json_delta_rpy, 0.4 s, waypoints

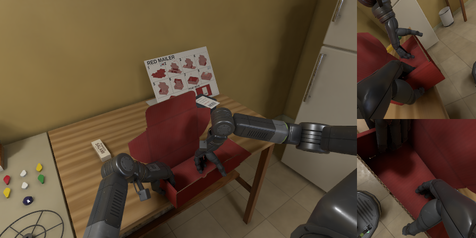R 438 -57 877, -39 -14 -91, 85 32 -42, 88, tips 15 -7 124, 21 94 126, 4 99 124, -13 95 121, -27 95 107. L 464 124 873, 1 -15 -99, -8 99 -15, 6, tips 20 -37 124, 29 -57 125, 5 -58 124, -13 -59 121, -27 -60 109. Base. Camera 31 328 1496, 70 -43 -57, -53 -85 -2

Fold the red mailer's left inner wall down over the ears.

{"right": {"position": {"x": -4.6, "y": -3.1, "z": -9.6}, "rotation": {"roll": -1.1, "pitch": 2.0, "yaw": -0.3}, "grip": 0.93, "thumb": {"thumb_x": 0.0, "thumb_y": 1.5, "thumb_z": 0.4}, "index": {"index_x": -0.4, "index_y": 3.7, "index_z": -0.7}, "middle": {"middle_x": -0.3, "middle_y": 1.4, "middle_z": 1.0}, "ring": {"ring_x": 0.0, "ring_y": -0.2, "ring_z": 0.0}, "little": {"little_x": -0.8, "little_y": 0.6, "little_z": -0.3}}, "left": {"position": {"x": -0.1, "y": 0.6, "z": 1.4}, "rotation": {"roll": 0.0, "pitch": 0.1, "yaw": -0.2}, "grip": 0.17, "thumb": {"thumb_x": -2.3, "thumb_y": 6.9, "thumb_z": 0.0}, "index": {"index_x": 0.1, "index_y": -7.0, "index_z": -0.9}, "middle": {"middle_x": -0.3, "middle_y": -7.6, "middle_z": 0.1}, "ring": {"ring_x": 0.0, "ring_y": -8.7, "ring_z": 0.0}, "little": {"little_x": 0.1, "little_y": -7.7, "little_z": 0.0}}, "base": {"forward": 0.0, "left": -0.1, "turn_left": 0.0}}
